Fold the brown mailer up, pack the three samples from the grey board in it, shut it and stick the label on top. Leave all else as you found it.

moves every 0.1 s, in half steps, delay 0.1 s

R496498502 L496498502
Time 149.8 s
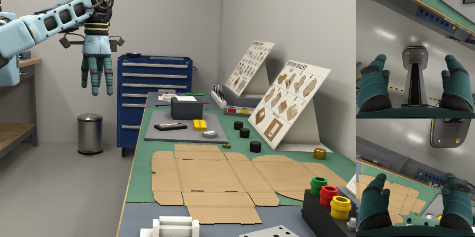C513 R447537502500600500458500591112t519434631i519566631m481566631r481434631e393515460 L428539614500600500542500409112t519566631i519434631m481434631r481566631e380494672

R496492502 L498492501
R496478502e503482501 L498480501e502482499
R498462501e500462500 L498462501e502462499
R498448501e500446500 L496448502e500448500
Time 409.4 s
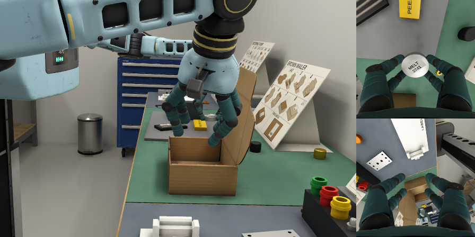C513 R509535398493592538405483525039t518472631i519528631m481528631r481473632e441502353 L528566561500600500600500506041t519528630i519470631m481473631r481525631e459512594

L464486361
L462486361e552524459
L462484361500502500500
L464484361
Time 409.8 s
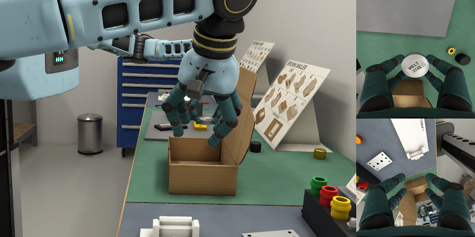C513 R509536398493592538405483525039t518472631i519528631m481528631r481473632e441502353 L523564539500600500600500506041t519528630i519470631m481473631r481525631e465516589

L466486361
L471490362498502500500
L473494362
L477506372498502500500e558510418
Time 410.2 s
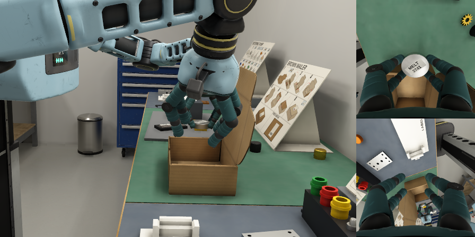C513 R509535398493592538405483525039t518472631i519528631m481528631r481473632e442502353 L518562517500600500600500505041t519528630i519470631m481473631r481525631e475520579

L481520391498502500500e547504429
L486542423
L490562455
L494578478
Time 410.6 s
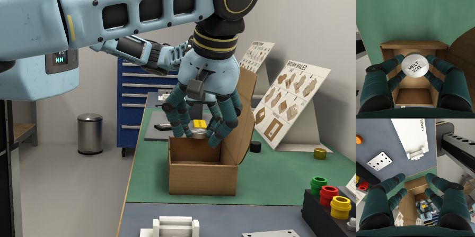C513 R509536398493592538405483525039t518472631i519528631m481528631r481473632e441502353 L515566497500600500600500504041t519528630i519470631m481473631r481525631e484523566

L497586494
L498582500
L498570502
L498548502t500494499i500510498m500510498r500491498
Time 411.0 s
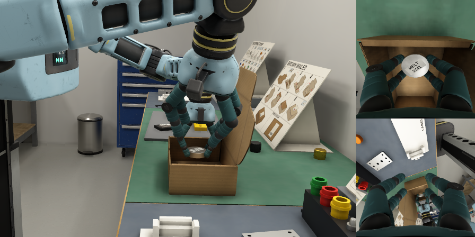C513 R509536398493592538405483525039t518472631i519528631m481528631r481473632e441502353 L515579496499600500600501504041t519528630i519470631m481473631r481525631e482528565

Lt499500500i500499500m500499500r500501500
L498510502t500502500i500498500m500498500r500502500
Lt500504500i500496500m500496500r500504500
Lt500509500i500492500m500491500r500511500
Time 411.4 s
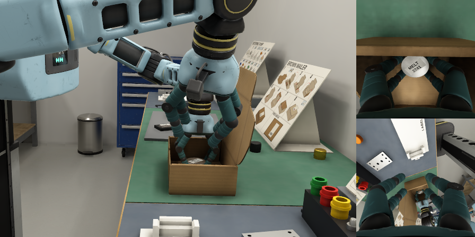C513 R509536398493592538405483525039t518472631i519528631m481528631r481473632e441502353 L515584496500600500600500504045t519530631i519468631m481471631r481527631e481529565

Lt500509500i500492500m500490500r500511500
Lt500505500i500496500m500494500r500508500
Lr500503500
Li500501500
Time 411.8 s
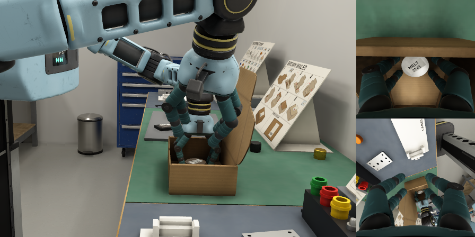C513 R509536398493592538405483525039t518472631i519528631m481528631r481473632e441502353 L515584496500600499600500504060t519538631i519461631m481463631r481537631e481529565

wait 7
L498500502
hold
hold
L498470502
L498438502
L498402502
L496386504500502500500
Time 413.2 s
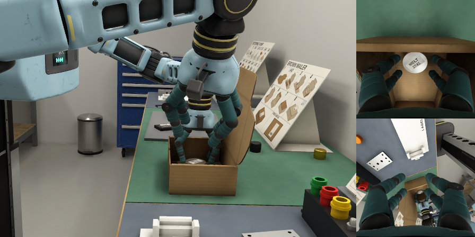C513 R509536398493592538405482525039t518472631i519528631m481528631r481473632e441502353 L515579496500600499600500504060t519538631i519462631m481463631r481537631e482528565

L498392518500508500500
L498410536500518500500t500504500i500496500m500495500r500505500
L496444561502530500500
L496472581502540500500t500505500i500495500m500494500r500506500
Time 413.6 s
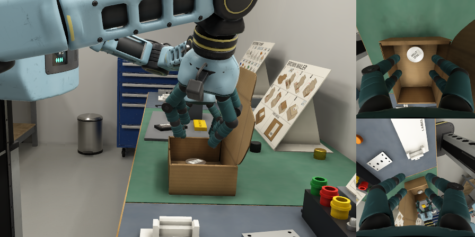C513 R509536398493592538405482525039t518472631i519528631m481528631r481473632e441502353 L515561500500600499600500496065t519541631i519460631m481460631r481540631e483520569

L495492591500548502500t500505500i500495500m500495500r500505500
L495500593500550502500t500505500i500495500m500495500r500505500
L494502585500550502500i500495500m500496500r500504500
L495502575500550500500m500497500r500503500
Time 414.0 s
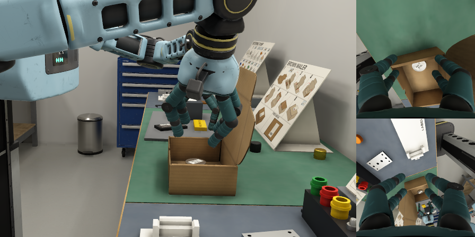C513 R509536398493592538405482525039t518472631i519528631m481528631r481473632e441502353 L514561512500600499596500473074t519546631i519455631m481455631r481545631e478518577

L498500560500550500500
L499500548500550500500
L498500540502550500500
L499502536502550500500
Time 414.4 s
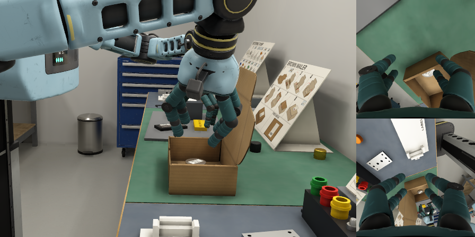C513 R509536398493592538405483525039t518472631i519528631m481528631r481473632e441502353 L514561523499600499583500445078t519547631i519453631m481453631r481547631e470515586

L502502544502550500500
L503502556500550500500
L505502576500550500500
L507504592500550498500
